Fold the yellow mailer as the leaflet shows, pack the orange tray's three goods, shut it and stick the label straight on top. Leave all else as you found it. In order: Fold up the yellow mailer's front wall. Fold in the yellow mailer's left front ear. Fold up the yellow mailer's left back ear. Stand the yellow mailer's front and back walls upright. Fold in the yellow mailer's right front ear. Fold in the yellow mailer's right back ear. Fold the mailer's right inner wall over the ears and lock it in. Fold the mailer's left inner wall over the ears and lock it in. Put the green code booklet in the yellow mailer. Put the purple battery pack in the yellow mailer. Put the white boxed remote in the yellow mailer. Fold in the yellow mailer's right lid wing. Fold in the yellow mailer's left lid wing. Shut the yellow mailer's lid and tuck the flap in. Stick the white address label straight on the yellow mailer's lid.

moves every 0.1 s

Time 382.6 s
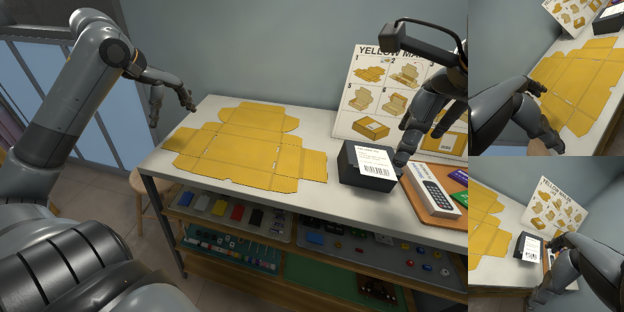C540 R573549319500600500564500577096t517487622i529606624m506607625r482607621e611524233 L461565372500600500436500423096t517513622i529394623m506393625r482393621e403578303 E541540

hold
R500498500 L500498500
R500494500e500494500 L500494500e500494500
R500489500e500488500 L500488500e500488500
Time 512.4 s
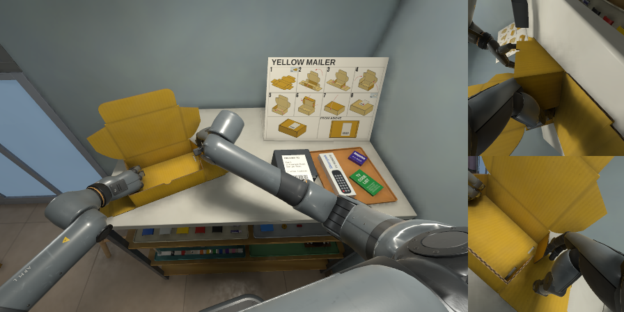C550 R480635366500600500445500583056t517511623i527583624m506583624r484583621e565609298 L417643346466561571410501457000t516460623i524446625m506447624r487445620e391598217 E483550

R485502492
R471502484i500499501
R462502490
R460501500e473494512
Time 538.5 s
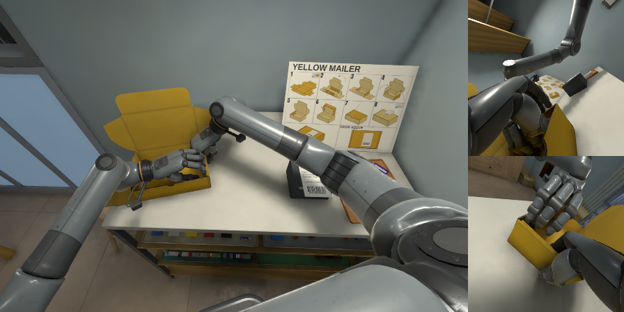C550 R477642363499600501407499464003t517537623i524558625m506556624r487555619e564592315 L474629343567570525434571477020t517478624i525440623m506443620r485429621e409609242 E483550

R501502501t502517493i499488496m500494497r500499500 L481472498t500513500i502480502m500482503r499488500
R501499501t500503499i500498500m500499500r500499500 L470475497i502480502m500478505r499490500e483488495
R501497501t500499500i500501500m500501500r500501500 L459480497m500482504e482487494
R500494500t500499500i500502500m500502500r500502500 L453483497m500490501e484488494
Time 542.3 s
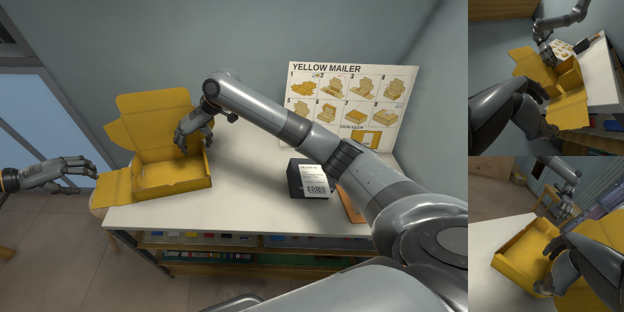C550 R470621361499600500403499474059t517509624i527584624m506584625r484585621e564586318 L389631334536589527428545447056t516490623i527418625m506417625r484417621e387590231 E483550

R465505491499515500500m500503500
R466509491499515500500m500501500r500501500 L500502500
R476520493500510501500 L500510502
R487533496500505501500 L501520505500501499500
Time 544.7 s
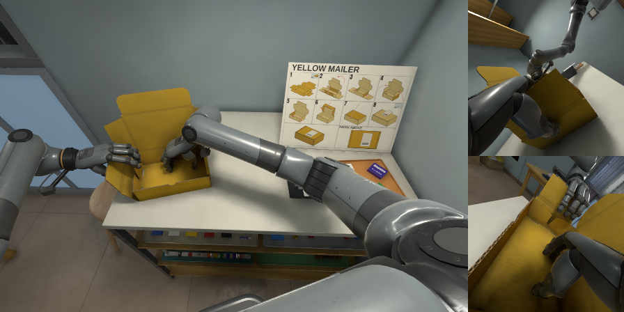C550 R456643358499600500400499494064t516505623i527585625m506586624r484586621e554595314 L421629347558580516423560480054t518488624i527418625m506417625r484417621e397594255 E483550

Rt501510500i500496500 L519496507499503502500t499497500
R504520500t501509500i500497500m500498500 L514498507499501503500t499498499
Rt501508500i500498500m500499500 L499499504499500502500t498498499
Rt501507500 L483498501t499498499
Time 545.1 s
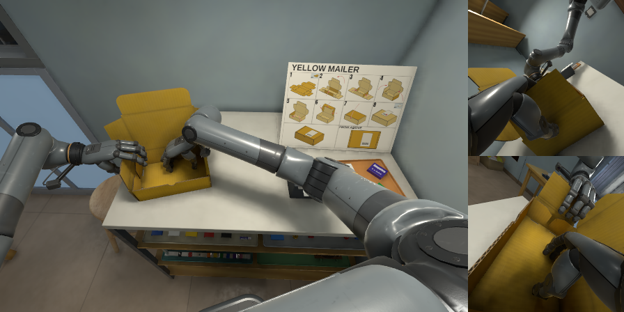C550 R456644358499600500400499494064t516505623i527585625m506586624r484586621e554595314 L423628347556582514420557480054t517488623i527418625m506417625r484417621e397594256 E483550

Rt501506500i500499500 L471493498500498500500t499498500e489490497
Rt501505500 L464488496500496500500t499499500
Rt501505501m500500501 L463480494500493499500
Ri500500501 L466476493499490498500t500501500
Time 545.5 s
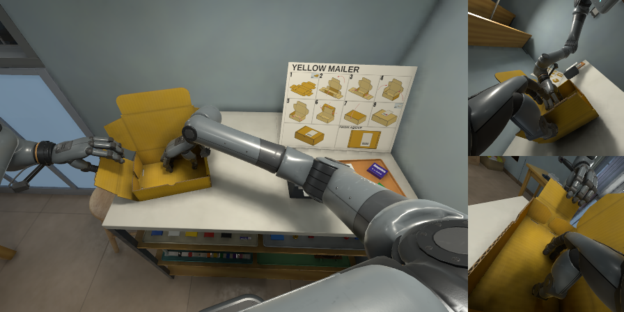C550 R456643358499600500400499494064t516505623i527585624m506586624r484586621e554595314 L408620344555581519423558474053t516487623i527418625m506417625r484417621e392590252 E483550

Rt501504501 L474480495499491499500t501502501
L482487498500493499500
L490494501t501501500
Rt501505501
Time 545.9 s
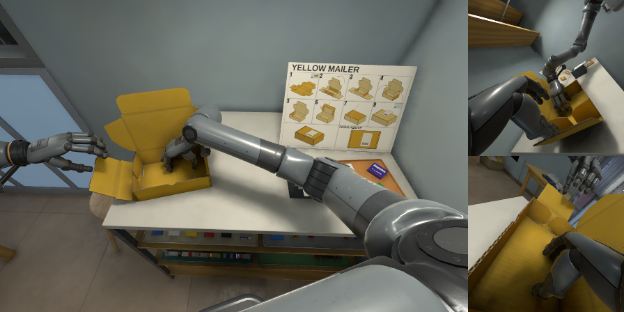C550 R456643358499600500400499494064t516505623i527585625m506585625r484586621e554595314 L402614342554581524426559468055t517489624i527418625m506417625r484417621e389588246 E483550

Rt501506501i500499500
hold
Rt501508500i500498500m500499500
Rt501510500i500497500
L499503504
Rt501509500 L499504505
Rt501507500i500498500 L498504506
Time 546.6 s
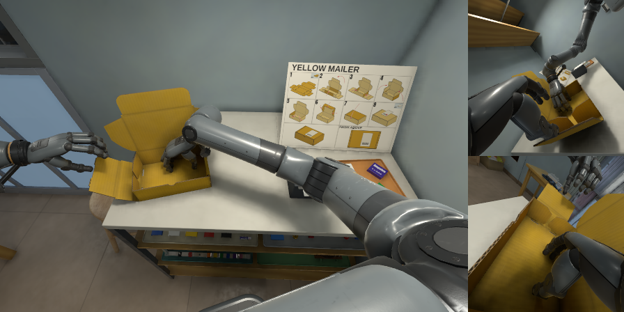C550 R456643358499600500400499494064t516505623i527585625m506586624r484586621e554595314 L402614343554581524426559468055t517489623i527418625m506417625r484417621e389588246 E483550

Rt501506500i500499500
hold
Rt501505501m500500501
hold
Rt501504501i500501500 L494504502499499500500
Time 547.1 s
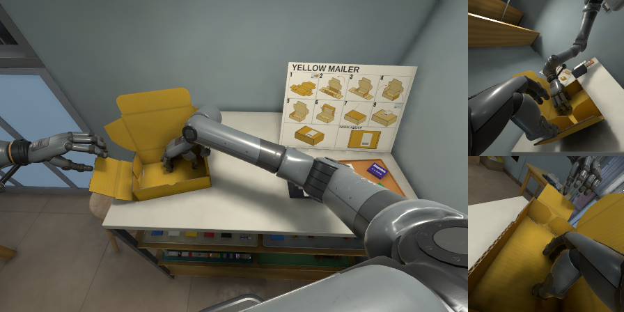C550 R456643358499600500400499494064t516505623i527585625m506585624r484586621e554595314 L402615343554581524426559468055t517489623i527418625m506417625r484417621e389588247 E483550

L485509499500498499500
L473514496500497499500
L462519494500497498500
L460521494501497498500
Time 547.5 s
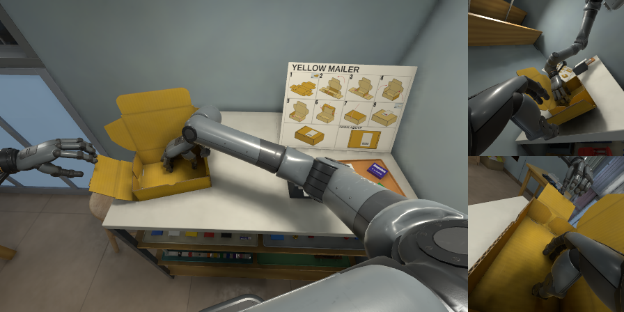C550 R456643358499600501400499494064t516505623i527585625m506585624r484586621e554595314 L391619340554580526428560465055t517489623i527418625m506417625r484417621e389587248 E483550

L469521497501497498500
Rm500501500 L480523500500499499500
L491527503500501499500
L501526505501503498500
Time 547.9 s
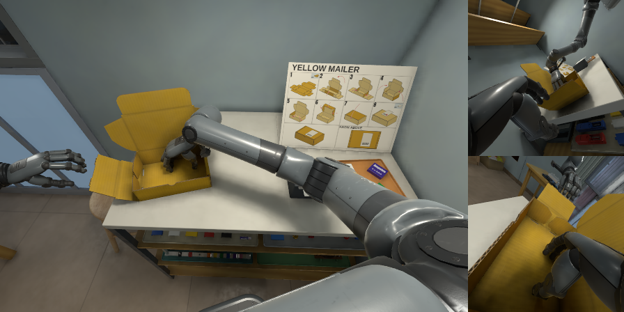C550 R456643358499600501400499494064t516505623i527585625m506585624r484586621e554595314 L382629338556577529431563465055t517489623i527418625m506417625r484417621e391584257 E483550

L509518507500504499500
L516507510499505500500
L523499512499508500500
L528493514500510500500
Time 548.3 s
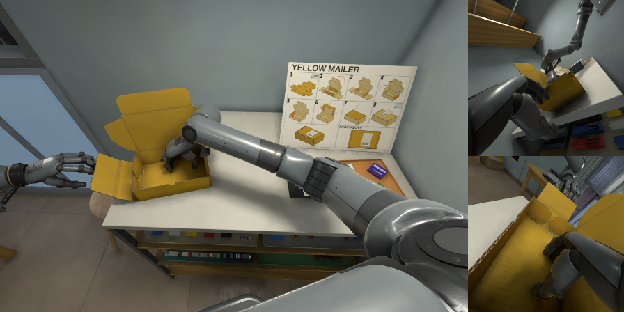C550 R456643358499600500400499494064t516505623i527585625m506586624r484586621e554595315 L389632341560576524429565472055t517489623i527418625m506417625r484417621e395581265 E483550

L529488516500511500500
L528488515499510500500m500501500r500501500
L528490513499506500500e501507496
L528493511t500498500e496515485
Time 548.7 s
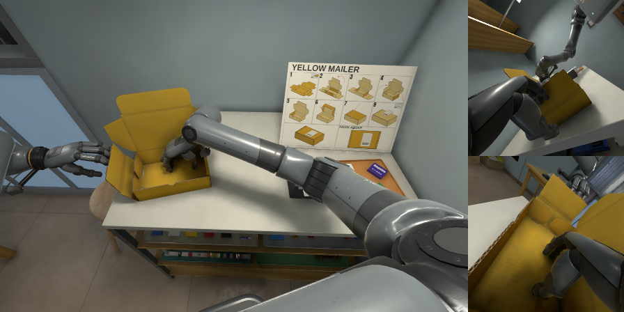C550 R456643358499600500400499494064t516505623i527585625m506586624r484586621e554595314 L402626346562577516425564482055t517489623i527418625m506418625r484418621e398583267 E483550

Rt501504500i500499500 L528495510500501500500t500499500i500501500
L527498510i500500499r500501500
L527501511t500494500i500502500m500502500
L524504511499500501500t500490499i500504499m500504499r500502500
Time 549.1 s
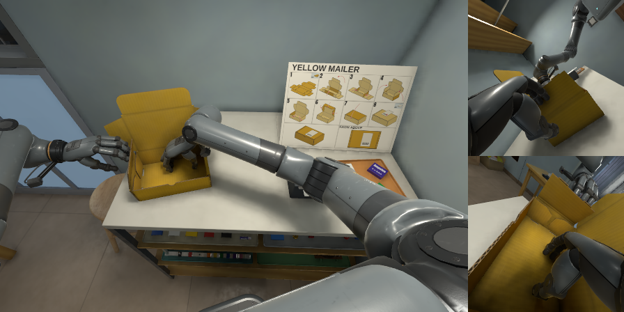C550 R456643358499600500400499494064t516505623i527585624m506586624r484586621e554595314 L415624349562577515425564483052t517487623i527419625m506418625r484419621e398589263 E483550

Ri500500501 L522508510498500504500t500487499i500506500m500505499r500501500
Rt501504501 L520511510498499507500t500503500i500499500m500499500
L517514509498499510500i500496501m500498501
R503520500 L512515507497500512500t500507501m500499501r500501500
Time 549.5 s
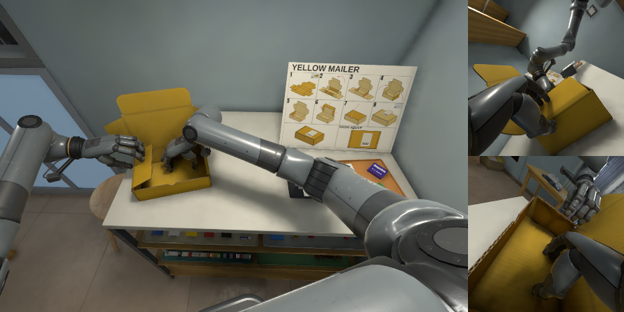C550 R456643358499600500400499494064t516505623i527585625m506586624r484586621e554595314 L423628352554583513419555481045t517483623i526422624m506420624r484420621e400591262 E483550

L507514505496500515500i500497500
Rt501506501i500499500m500499501 L504512504495500518500t500498500i500503500m500503500r500504500
Rt501507500m500499500 L502512503495500518500t500491499i500505499e494494498
L501513503496500517500t500489499i500506500r500505500e494493500
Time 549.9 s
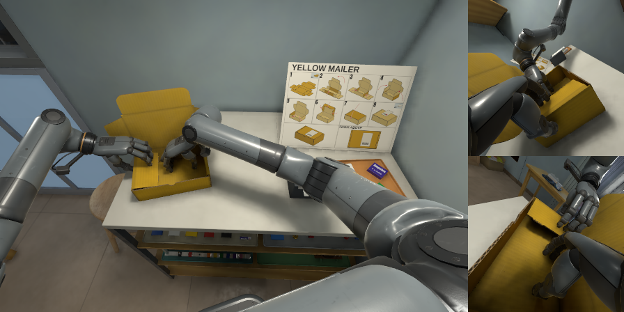C550 R456643358499600500400499494064t516505623i527585625m506586624r484586621e554595315 L425632353531595507408532478045t517483623i526423625m506422624r485423621e398590261 E483550

L499515503496500516500t500494500i500502500m500501500
L498515503496500514500t500495500i500503500m500502500r500505500
Rt501506501 L497516503497500512500i500503500m500503500r500504500
Rt501505501 L497516502497500510500t500496500i500504500m500503500r500504500
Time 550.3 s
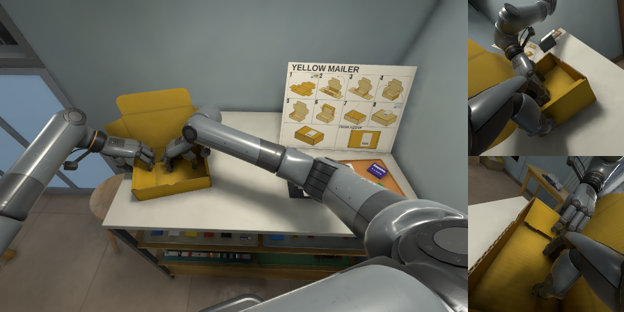C550 R456643358499600500400499494064t516505623i527585625m506586624r484586621e554595314 L424638353510599503403510477036t517477623i526426624m506424624r485428621e397588262 E483550

Rt501504501i500499500 L497513502498500509500t500496499m500503500r500501500
L498510503498500507500t500496499i500504500m500503500r500501500
Ri500501500 L498507503m500503500r500501500
L497505503t500497500i500504500
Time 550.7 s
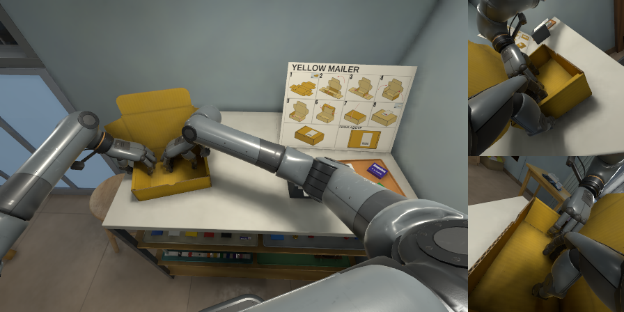C550 R456643358499600500400499494064t516505623i527585625m506586624r484586621e554595314 L423641352500600500403500477028t517473623i526429625m506428624r485429621e398588263 E483550

Lt500496500m500502500
L497504502t501495499i500504499m500502499r500501500
Ri500500501 L497504502t501494499i500506499m500504500
L497504503t501494499r500501500
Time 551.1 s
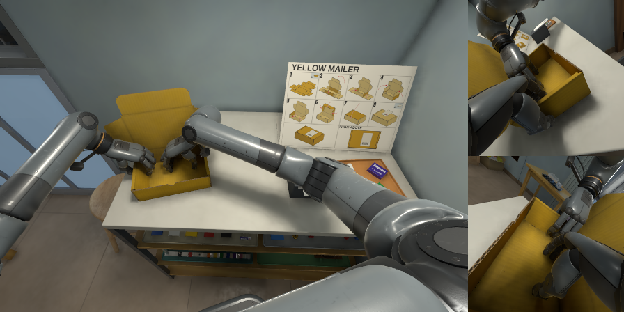C550 R456643358499600500400499494064t516505623i527585625m506586624r484586621e554595314 L422641352500600500403500477024t517470622i526430624m506430624r485430621e397588263 E483550

L497504503t500493499i499507499m500504500r500502500
Rt501506500 L496505502t501492498i499508498m500505499
Rt501507500i500498499 Lt501490497i499509498
L496505503t501489497i499510498m500506498r500502499
